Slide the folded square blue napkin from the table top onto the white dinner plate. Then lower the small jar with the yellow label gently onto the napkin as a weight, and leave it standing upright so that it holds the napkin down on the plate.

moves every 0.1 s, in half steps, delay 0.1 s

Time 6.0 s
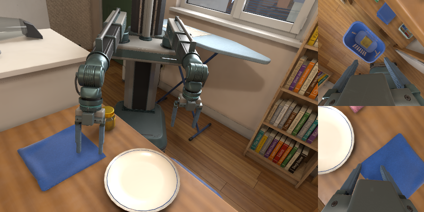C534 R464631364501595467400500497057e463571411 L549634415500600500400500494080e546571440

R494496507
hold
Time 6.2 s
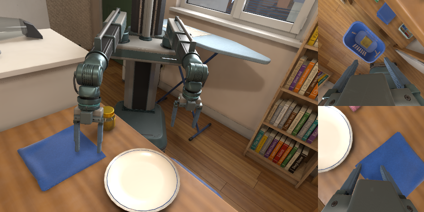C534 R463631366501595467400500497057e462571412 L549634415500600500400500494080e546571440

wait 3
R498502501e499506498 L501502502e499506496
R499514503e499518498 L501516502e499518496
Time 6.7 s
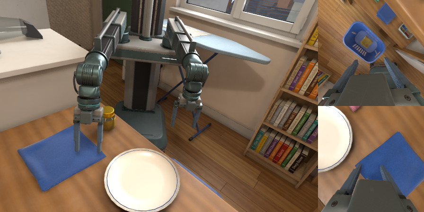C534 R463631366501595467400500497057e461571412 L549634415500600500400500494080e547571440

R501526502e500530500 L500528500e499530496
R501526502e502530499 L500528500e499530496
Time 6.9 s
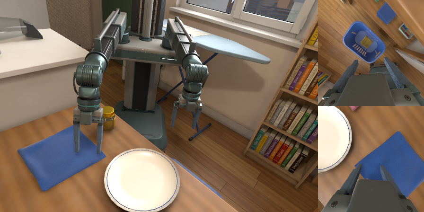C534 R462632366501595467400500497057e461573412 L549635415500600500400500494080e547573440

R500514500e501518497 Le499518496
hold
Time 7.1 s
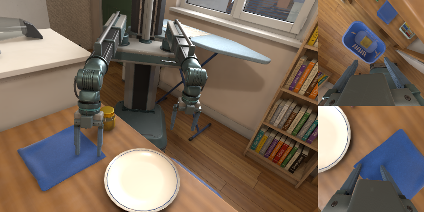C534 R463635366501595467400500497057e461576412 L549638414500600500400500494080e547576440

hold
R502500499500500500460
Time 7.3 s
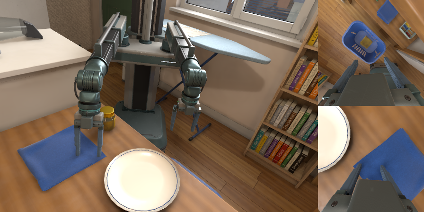C534 R463636366501594467400500497057e461577412 L549639415500600499400500494080e547577440

R504500501500500500490
R504500501501500502490
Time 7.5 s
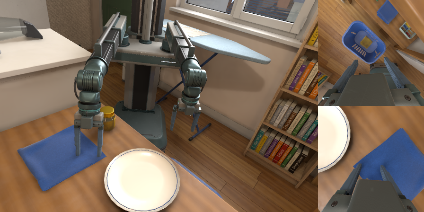C534 R463636366501594467400500497057e461577412 L549639415500600500400500494080e547577440

R504500499501500502490
R502500499500500500490
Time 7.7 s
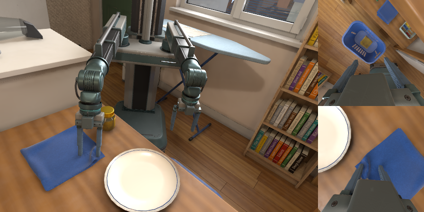C534 R463636366501594467400500497046e462577412 L549639415500600500400500494080e547577440

R504500501500500500490
R502500499501500502490
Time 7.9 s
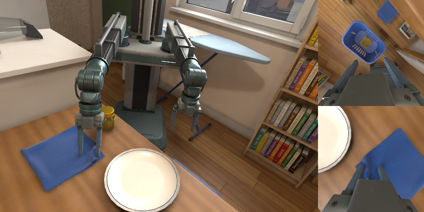C534 R463636366502594467400501497037e462577412 L549639415500600500400500494080e547577440

R502500499501500502490
R502500499500500500490
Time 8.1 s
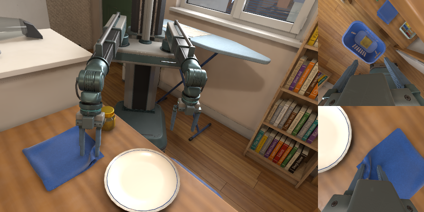C534 R464636366501594467400500497036e462577412 L549639415500600500400500494080e547577440

R500500500500500500490
R498500501501500502490
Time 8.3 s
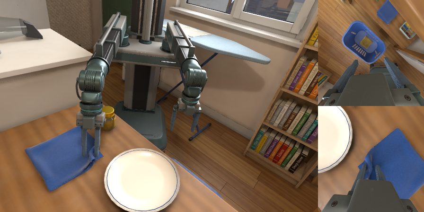C534 R464636366502594467400501497027e462577412 L549639415500600500400500494080e547577440

R500500500501500502490
R500500500501500502491
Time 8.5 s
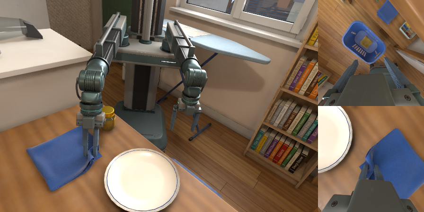C534 R464636366502594467400500497014e462577412 L549639415500600500400500494080e547577440

R498500501501500502493
R498500501501500502495
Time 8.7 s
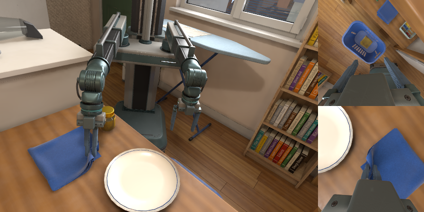C534 R464636366501594467400500497006e463577412 L549639415500600500400500494080e547577440

hold
hold
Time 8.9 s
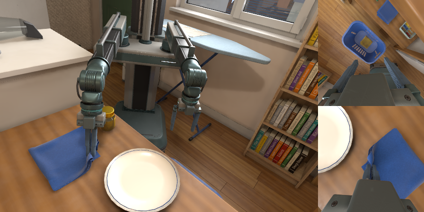C534 R464636366501594467400500497005e463577412 L549639415500600500400500494080e547577440

R497498499
R497490499e499490498 L500488500e499490498
R498472501500500500490e499474498 L500472500e499474498
R498456501500500500500e500460500 L501456502e499460498
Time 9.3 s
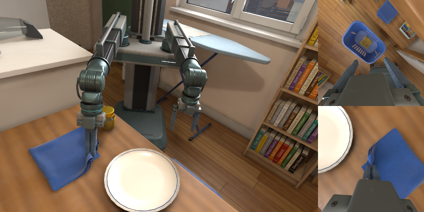C534 R464635366501595467400500497004e463576412 L549639414500600500400500494080e547576440

R499448503e500454500 L499448504e499454498
R501456502e499460498 L499456503e499460498
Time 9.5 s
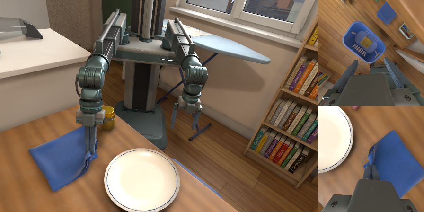C534 R464632366501595467400500497004e463572412 L549635414500600500400500494080e547572440

R501472502e500476500 L500474500e499476496
L500490500
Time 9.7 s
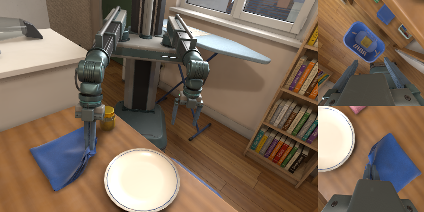C534 R464627366501595468400500497004e463568412 L549630415500600500400500494080e546568440

hold
hold
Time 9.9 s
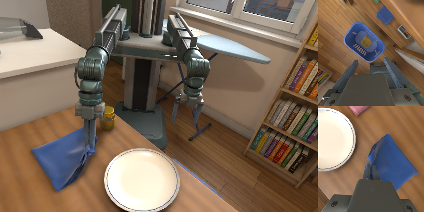C534 R464626366501595467400500497004e463567412 L549629414500600500400500494080e547567440

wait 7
L501496502
hold
hold
hold
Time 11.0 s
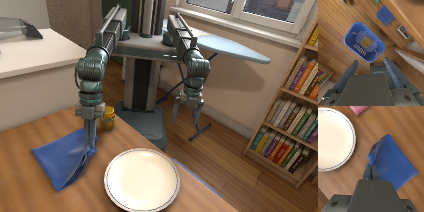C534 R464626366501595467400500496004e463567412 L549630414500600500400500494080e547567440

hold
R502496499
R514496491498506501500
R528494479498514501500
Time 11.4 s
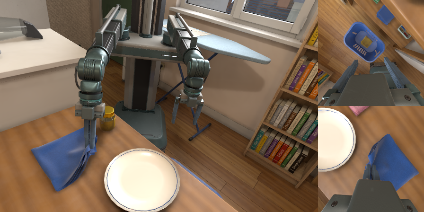C534 R464626365501595467400500497004e463567412 L549630414500600500400500494080e547567440

R550494467496524501500
R567492461496532499500
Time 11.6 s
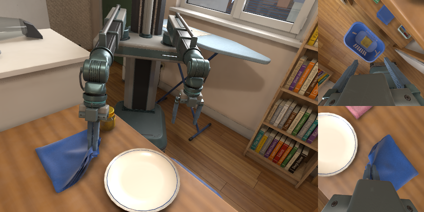C534 R468626363499594467400500503004e466567410 L549630414500600500400500494080e547567440

R579492460494536500500
R581492464494534500500
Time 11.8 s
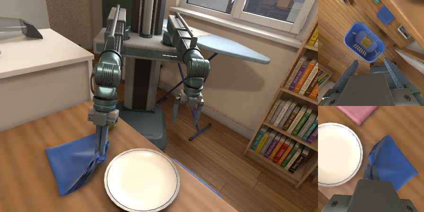C534 R476626358494594465401500515004e474567406 L549630414500600500400500494080e547567440

R582492468494530500500
R583492470496522499500
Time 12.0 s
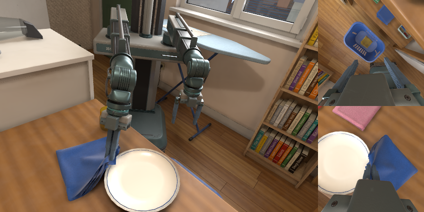C534 R484625354490593464404500527004e484567403 L549630414500600500400500494080e547567440

R583494472498512501500
R583496472
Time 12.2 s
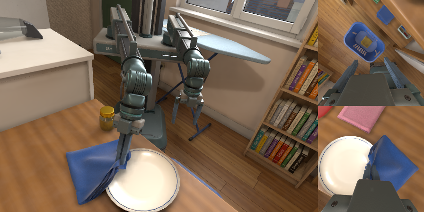C534 R490625352488592464406500533004e493567400 L549630414500600500400500494080e547567440

R585496471500502500500
R585496471
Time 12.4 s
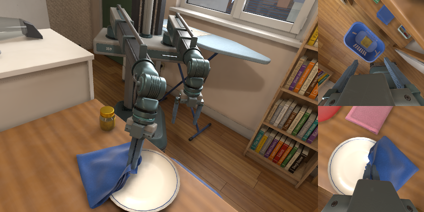C534 R501625348486592464406500535004e502567396 L549630414500600500400500494080e547567440

R586496473
R583496476
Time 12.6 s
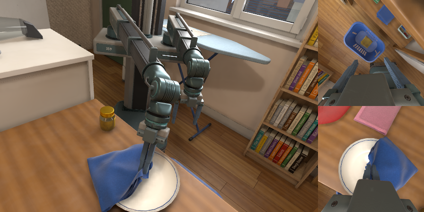C534 R508625345486592464406500535004e510567393 L549630414500600500400500494080e547567440

R563496481
R543496489
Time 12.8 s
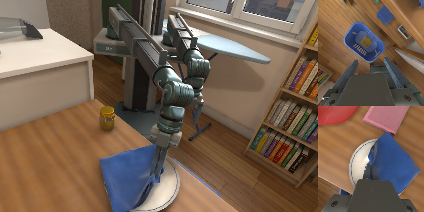C534 R519625342486592464406500535004e518567390 L549630414500600500400500494080e547567440

R519494495
hold
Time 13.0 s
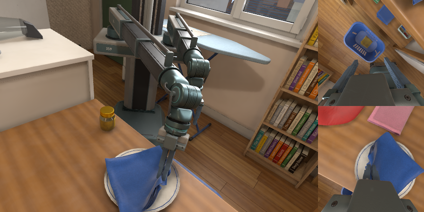C534 R522625341486592464406500535004e522567388 L549630414500600500400500494080e547567440

hold
hold
R498496501
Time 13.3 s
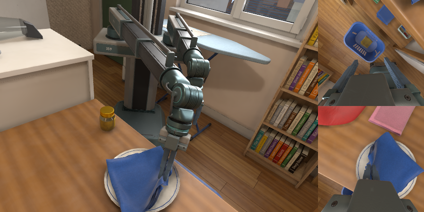C534 R523625341486592464406500535004e523567388 L549630414500600500400500494080e547567440

R498496501500500500540
R498496501500500500540
R501496502500500500540
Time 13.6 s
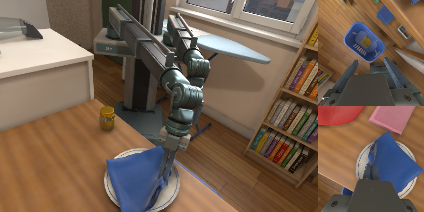C534 R523625341486592464406500535004e523567388 L549630414500600500400500494080e547567440

R501496502500500500540
R501496502500500500540
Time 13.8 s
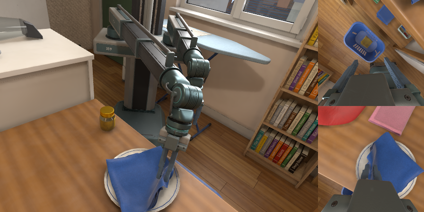C534 R523625341486592464406500535012e523567387 L549630414500600500400500494080e547567440

R499496503500500500540
R498494501500500500532
